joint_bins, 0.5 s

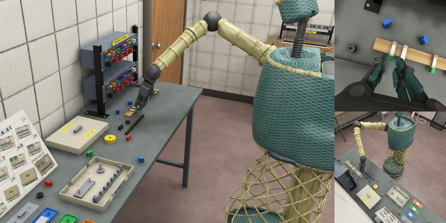R joints 114 18 50 94 -89 -51 74, 848 -9 946, 34 -1 -94, 0 -100 1, 25. Torso joints 671. Base. Camera 83 1638 1851, 30 -83 -46, -93 -36 4

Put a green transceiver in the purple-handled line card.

127 127 127 128 127 130 130 57 128 128 128 128
